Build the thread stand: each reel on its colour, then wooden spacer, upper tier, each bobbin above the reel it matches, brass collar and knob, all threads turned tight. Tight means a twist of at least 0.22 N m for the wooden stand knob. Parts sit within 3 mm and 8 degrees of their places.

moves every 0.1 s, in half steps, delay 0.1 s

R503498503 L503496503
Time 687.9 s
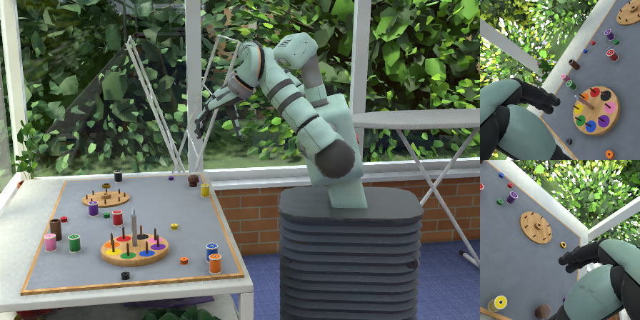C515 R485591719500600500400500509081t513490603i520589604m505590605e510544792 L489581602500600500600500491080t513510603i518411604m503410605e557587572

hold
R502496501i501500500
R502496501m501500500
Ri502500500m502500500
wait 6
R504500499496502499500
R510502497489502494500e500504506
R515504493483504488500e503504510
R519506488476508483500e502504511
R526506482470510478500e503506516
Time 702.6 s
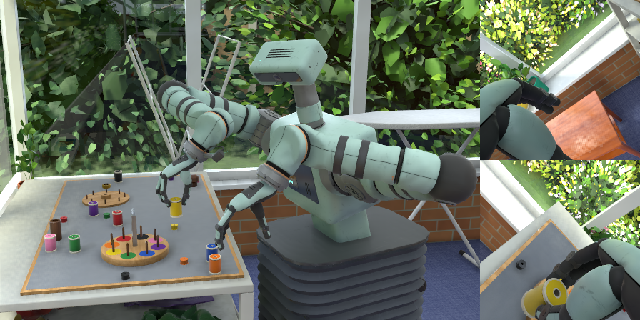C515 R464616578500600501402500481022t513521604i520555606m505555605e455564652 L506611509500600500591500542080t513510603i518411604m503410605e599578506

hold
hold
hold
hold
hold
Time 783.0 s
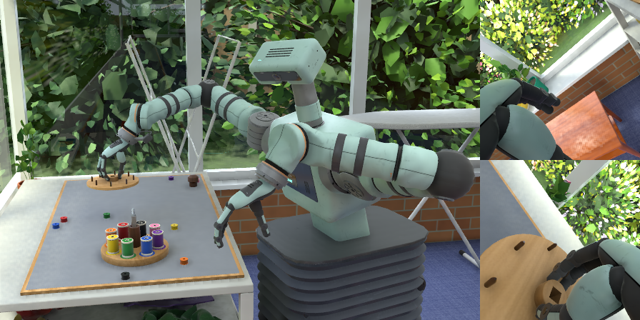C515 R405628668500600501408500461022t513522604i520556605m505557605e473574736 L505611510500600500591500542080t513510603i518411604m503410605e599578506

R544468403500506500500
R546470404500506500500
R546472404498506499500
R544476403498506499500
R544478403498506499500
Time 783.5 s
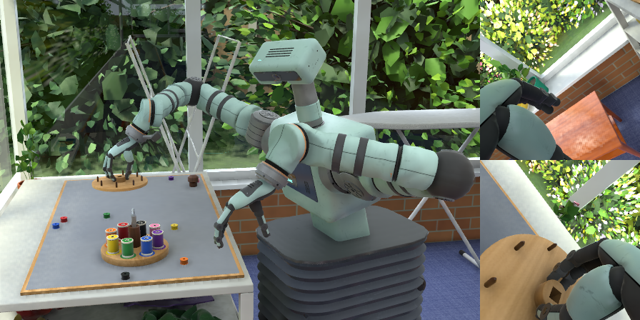C515 R417620640500600501406500466022t513522604i520556605m505557605e462570722 L505611510500600500591500542080t513510603i518411604m503410605e599578506

R544482401498506499500e462476405
R546486402500508500500
R545494406500508500500
R542504407498506499500
R535514426498506499500
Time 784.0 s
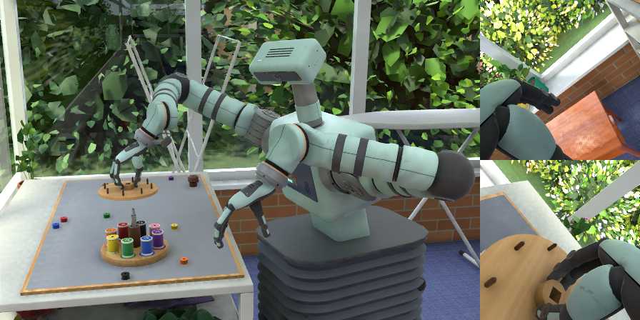C515 R428617615500600501404500472022t513522604i520556605m505557605e452564697 L505611510500600500591500542080t513510603i518411604m503410605e599578506

R522522457498506499500
R511520483
hold
R501498504499500502500
hold
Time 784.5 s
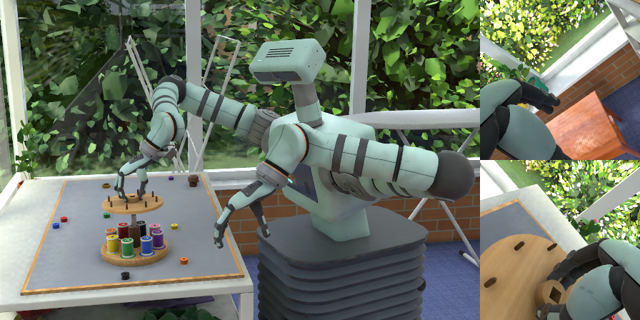C515 R433622604500600500403500476022t513522604i520556605m505557605e450564683 L505611510500600500591500542080t513510603i518411604m503410605e599578506

hold
hold
hold
R501498504
hold
hold
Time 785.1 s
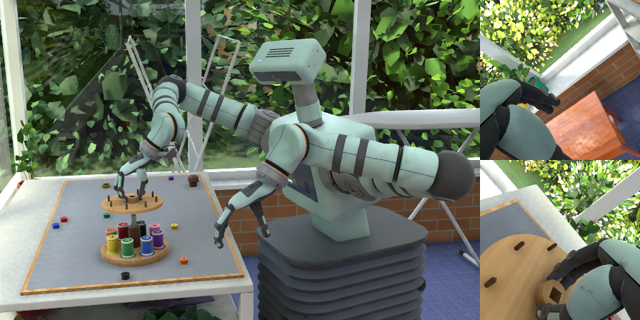C515 R433622604500600500403500476022t513522604i520556605m505557605e450564683 L505611510500600500591500542080t513510603i518411604m503410605e599578506

hold
R501500503500504500500
R503504503500508500500
R504508501
R502510501
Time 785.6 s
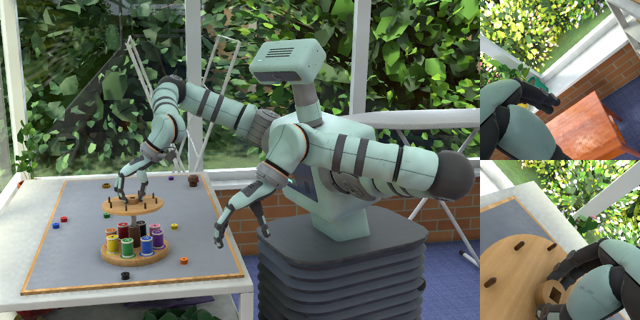C515 R433623604500600500402500479022t513522604i520556605m505557605e450564683 L505611510500600500591500542080t513510603i518411604m503410605e599578506

R501512503
R501514503
R501518503
R501522503
R501522503
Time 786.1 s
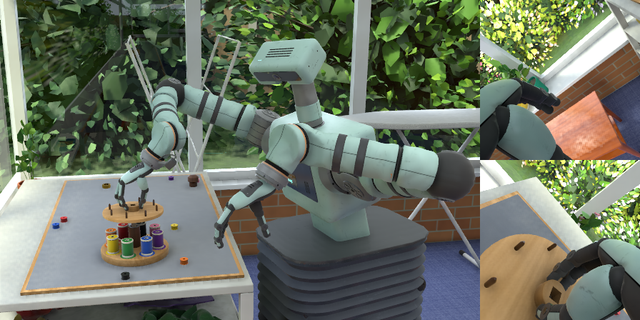C515 R433629604500600500402500480022t513522604i520556605m505557605e449566682 L505611510500600500591500542080t513510603i518411604m503410605e599578506

R501522503
R501522503
R503520503
R501516503
R501510503
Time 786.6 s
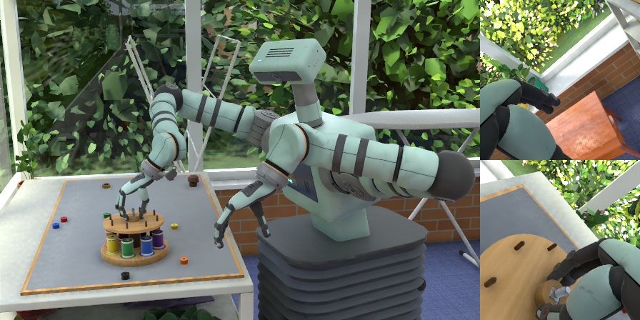C515 R433636604500600500402500480022t513522604i520556605m505557605e448570680 L505611510500600500591500542080t513510603i518411604m503410605e599578506

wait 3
Rt501513496i499493498m500493497
Rt500499500i500499500m500499500
Ri500501500m500501500
Rt500499500i500502500m500502500
Rt500499500i500502500m500502500
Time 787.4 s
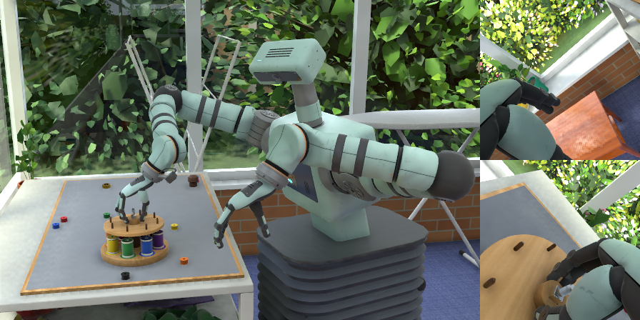C515 R433637604500600500402500480026t513519604i521557605m505558606e447571680 L505611510500600500591500542080t513510603i518411604m503410605e599578506

R501494503t500498500i500503500m500503500
R501482504t500492500i500508500m500508500
R497468508t500493500m500507500
R477458523i499506500
R453456542500502500500t500498500m500501500
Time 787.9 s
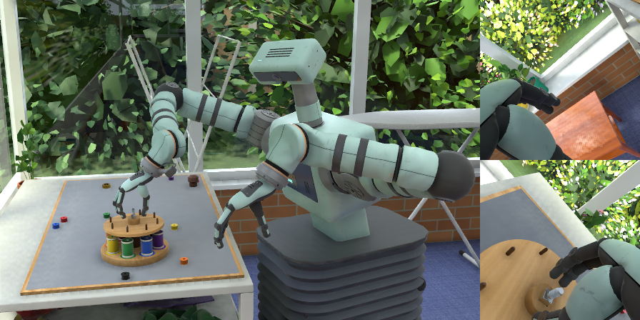C515 R432632605500600500402500479040t513513605i521565605m505566606e448569681 L505611510500600500591500542080t513510603i518411604m503410605e599578506

R438472558
R426492569t500505500i500497500m500497500
R424504570t500504500i500499500m500499500
R424510568500502500500t501507499i500497500m500497499
R427514567t500502500i500497500m500497500
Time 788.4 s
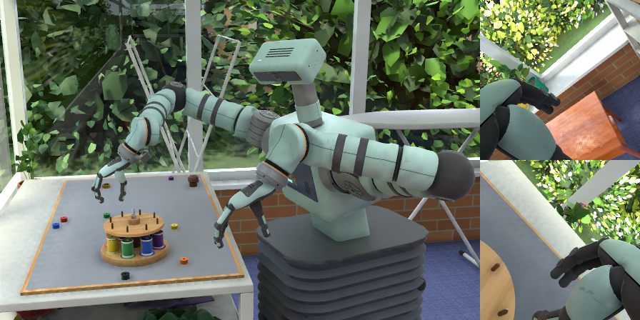C515 R413629621500600500402500480038t513515605i520565605m505565606e450571698 L505611510500600500591500542080t513510603i518411604m503410605e599578506

R427518567t500503500i500498500m500497500e507516534
R427520567t500500501i500498500
R427522567499502502500t500502500
R427526567t500499500
R427528565
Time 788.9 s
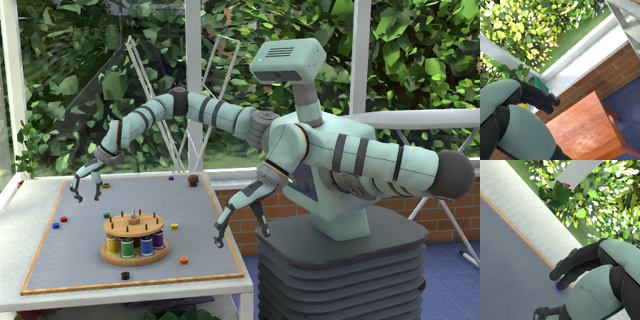C515 R392635640501600500402501482032t513518605i520562605m505562605e452577708 L505611510500600500591500542080t513510603i518411604m503410605e599578506

R429530566
R430532564499502502500
R433534561
R440536555
R459532538
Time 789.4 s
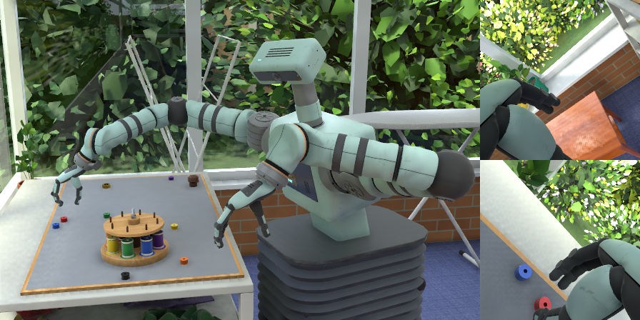C515 R372645657500600500402500482033t513517605i520562605m505562605e451584710 L505611510500600500591500542080t513510603i518411604m503410605e599578506

R479524522500502500500
R493512508
hold
hold
hold
hold
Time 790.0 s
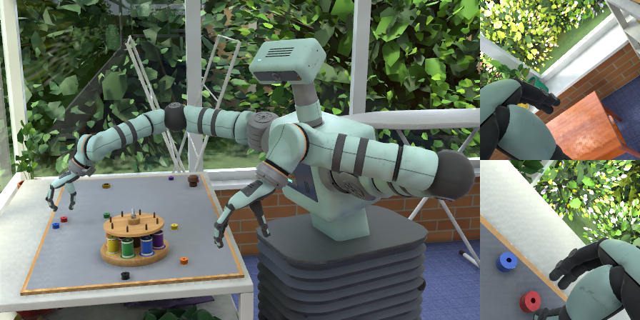C515 R367650662500600500401500483033t513517605i520562605m505562605e449589708 L505611510500600500591500542080t513510603i518411604m503410605e599578506

R503496499
R503496497
hold
hold
hold
R504506501499500502500
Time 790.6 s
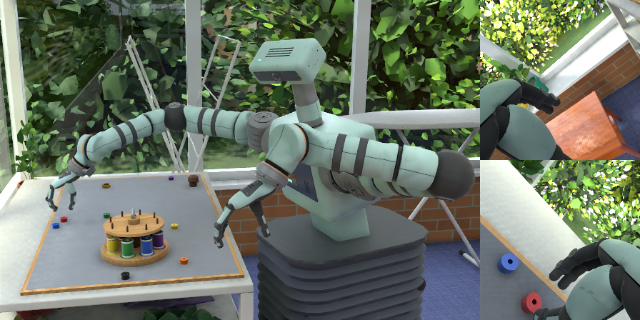C515 R367650661500600500401500483033t513517605i520562605m505562605e449589708 L505611510500600500591500542080t513510603i518411604m503410605e599578506

R504518499
R502526501
R502530501t500503500i500497500m500497500e494512487
R502524501t500505500i500495500m500495500
R502514501m500495500
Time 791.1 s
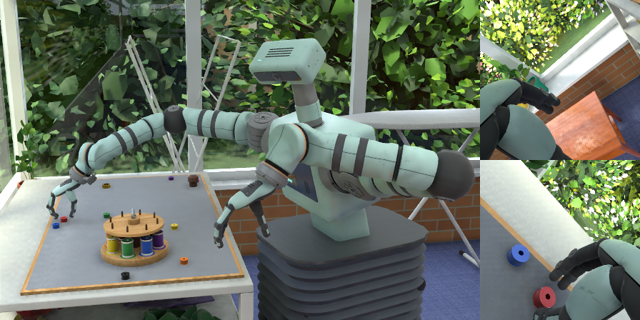C515 R367657661500600500401500483030t513518605i520560605m505561605e449591707 L505611510500600500591500542080t513510603i518411604m503410605e599578506

R504506501t500505500i500495500m500495500
Rt500504500i500495500m500495500
Rt500504500i500495500m500495500
Rt500504500i500495500m500495500
Rt499500500i500495500m500495500
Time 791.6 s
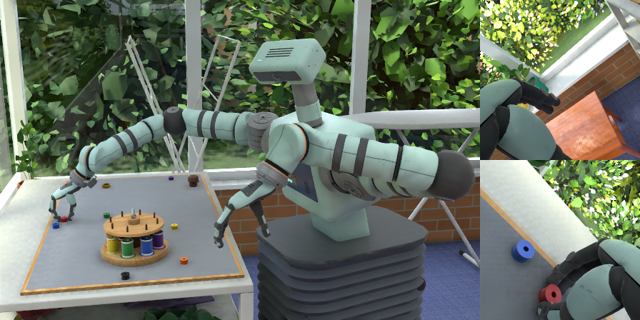C515 R367658661500600500401500483017t513524605i520553605m505553605e449592707 L505611510500600500591500542080t513510603i518411604m503410605e599578506

Rt500501500i500499500m500499500
R502496501t500506499i499498499m500498499
R505482498t501512497i499497499m500497498
R513464492t501513496i499495498m500496497
R537450475
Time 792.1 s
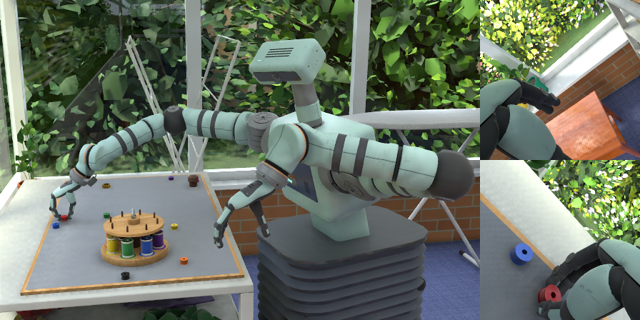C515 R368656660500600500401500483014t513525605i520552606m505551605e449591707 L505611510500600500591500542080t513510603i518411604m503410605e599578506

R559444455t501512497i499493498m500494498
R571444445t501511497
R578448439
R581454436
R580458438e498470482
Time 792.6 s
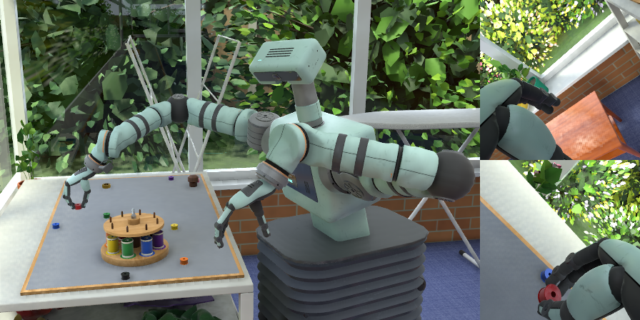C515 R385642646499600500401499483014t513526604i520552606m506551605e451582710 L505611510500600500591500542080t513510603i518411604m503410605e599578506

R581460436501500498500
R581462434
R583464434
R583468434
R581474436
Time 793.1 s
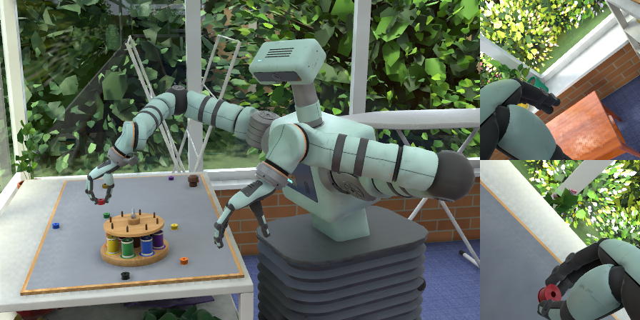C515 R407632628499600500401499483014t513526604i520552606m506551605e451575705 L505611510500600500591500542080t513510603i518411604m503410605e599578506

R577482441
R558494457
R535504474
R517504489
hold
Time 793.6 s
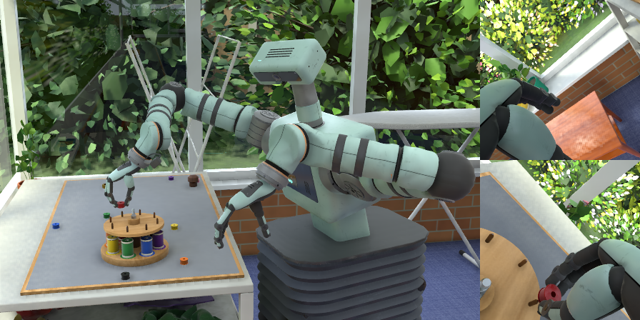C515 R422631616500600500401500483014t513526604i520552606m506551605e449571694 L505611510500600500591500542080t513510603i518411604m503410605e599578506

hold
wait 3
R501498504
hold
R501498504
hold
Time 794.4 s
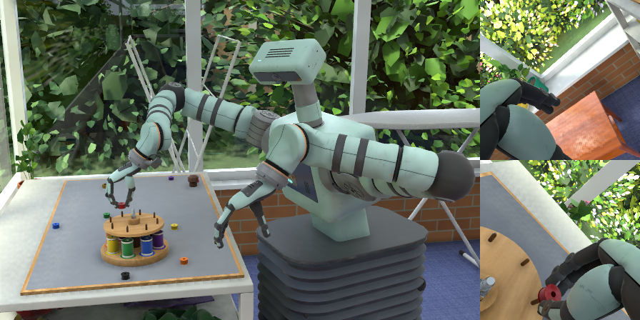C515 R423631616500600500401500483014t513526604i520552606m506551605e449571694 L505611510500600500591500542080t513510603i518411604m503410605e599578506

hold
R500500500
R500506500e499498491
R502510501e498502493
R502510501
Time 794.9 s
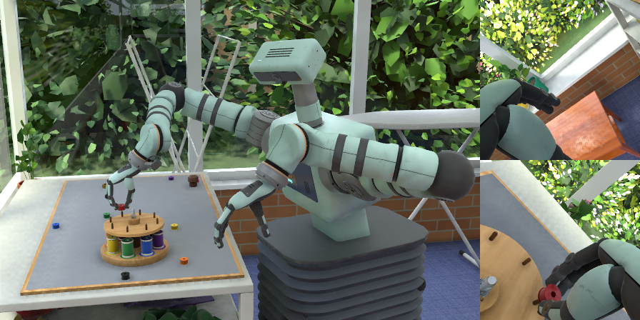C515 R422632616500600500401500483014t513526604i520552606m506551605e449571693 L505611510500600500591500542080t513510603i518411604m503410605e599578506

R501514503
R501514503
R501514503
R500512500
hold
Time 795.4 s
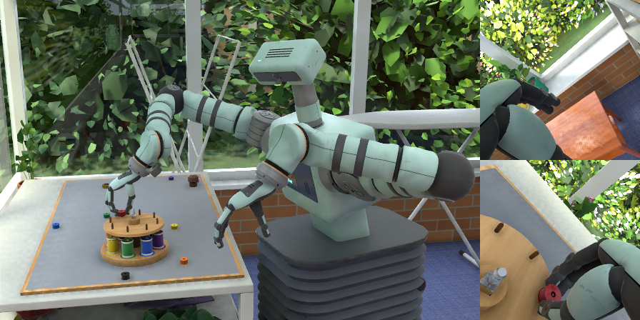C515 R422637616500600500401500483014t513526604i520552606m506551605e448573693 L505611510500600500591500542080t513510603i518411604m503410605e599578506

hold
hold
Rt501506499i500496499m500497499
R501496503t499500500i500499500m500499500
Rt500499500i500501500m500501500
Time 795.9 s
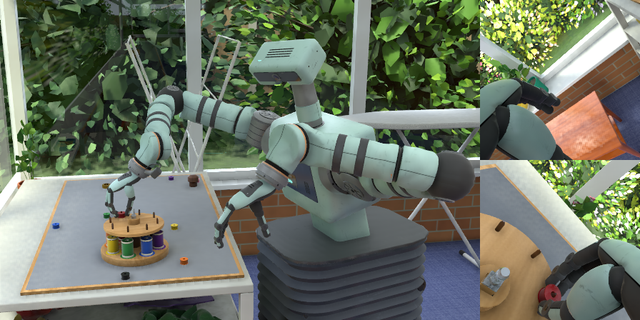C515 R422637615500600500401500483014t513525605i520552606m506551605e448573692 L505611510500600500591500542080t513510603i518411604m503410605e599578506

R501496503t500499500i499502500m500502500
Rt500499500i500503500m500503500
R501494503t500498500i500503500m500503500
R501482503t500494500i500507500m500507500
R504464499500498500500t500495500
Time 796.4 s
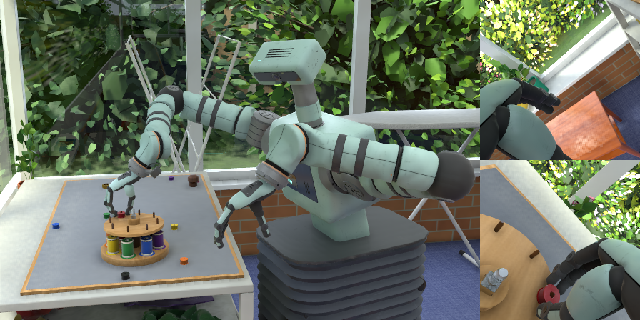C515 R422636615500600500401500483020t513522605i520555606m506555606e448573692 L505611510500600500591500542080t513510603i518411604m503410605e599578506

R520440490500494500500i500504500
R539424480500492500500
R561434467500490500500
R580458455500488500500m500501500
R589484449500486500500t500499500i500501500m500502500
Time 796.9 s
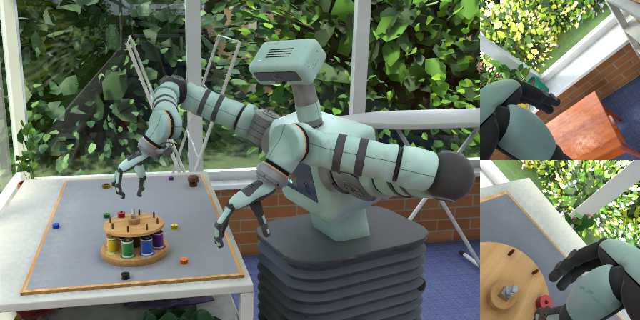C515 R433621609500600500403500476030t512518605i520560606m506560606e450565690 L505611510500600500591500542080t513510603i518411604m503410605e599578506

R591506448500486500500
R588524451500488500500
R585540454499488497500
R576556460499488497500
R566570464500490500500
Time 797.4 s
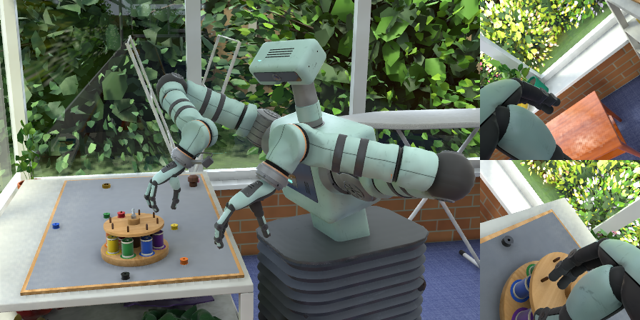C515 R457628595500600500407500464032t512517605i520561606m506562606e451561672 L505611510500600500591500542080t513510603i518411604m503410605e599578506

R550580473500492500500
R536584483498492499500
R520566492
R506542500498498499500
R503520503
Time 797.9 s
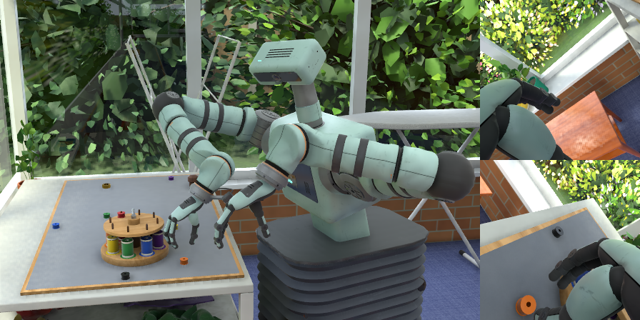C515 R467648589500600500409500459032t512517605i520561606m506562606e451573656 L505611510500600500591500542080t513510603i518411604m503410605e599578506

hold
hold
hold
R499508502
R499518502
R500526500
